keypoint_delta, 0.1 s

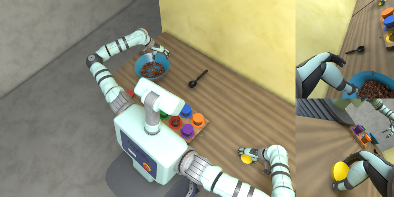R 341 1278 421, 0 100 0, -80 0 60, 55, tips 13 6 104, 18 73 105, 4 74 105. L -71 1109 1004, 0 100 0, -100 0 0, 67, tips 13 1 105, 18 -80 105, 4 -79 105. Base. Camera 1292, -11 83 54, 99 13 0

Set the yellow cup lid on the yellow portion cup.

R500495500487501510512501491t500509500i500496500m500497500 L500500500504500500495500500t500500500i500500500m500500500 B500500500
